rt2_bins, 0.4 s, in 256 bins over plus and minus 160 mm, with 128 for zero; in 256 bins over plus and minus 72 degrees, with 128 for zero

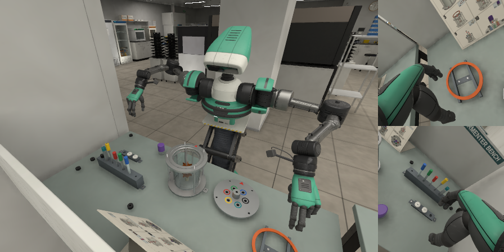R 340 -442 263, 1 -1 -100, 100 0 1, 66, tips 15 6 124, 24 87 125, 6 87 125, -10 40 66, -22 39 59. L 556 396 158, -2 8 -100, -99 -12 2, 84, tips 15 3 124, 24 -97 125, 6 -97 125, -10 -40 66, -22 -39 60. Base. Camera 1022 244 703, -77 -39 -51, -45 89 -1

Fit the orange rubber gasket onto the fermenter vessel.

0 128 128 128 128 128 128 79 128 128 128 128 128 128 128 128 128 128 128 128 128 128 128 175 118 91 131 128 132 32 128 128 128 128 128 128 128 128 128 128 128 128 128 128 128 128 128 128
